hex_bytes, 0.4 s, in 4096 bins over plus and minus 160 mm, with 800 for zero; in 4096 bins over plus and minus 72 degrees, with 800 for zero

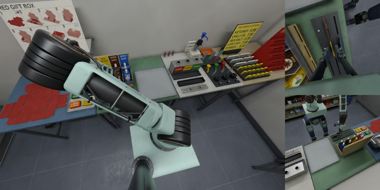R -185 691 381, 0 100 0, 21 0 -98, 21. Base. Camera 757, 0 87 50, 100 0 0

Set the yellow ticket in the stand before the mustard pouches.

8017F98537FC803800FFE800800800
